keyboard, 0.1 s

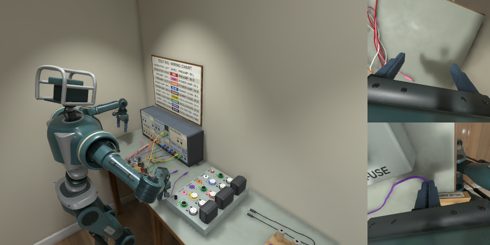R -160 951 955, -14 98 16, -77 -1 -64, 3. L -515 821 1583, -15 98 -14, -70 0 72, 98. Base. Camera 1779, -1 44 90, 100 2 0

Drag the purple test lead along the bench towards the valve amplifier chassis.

R> x3
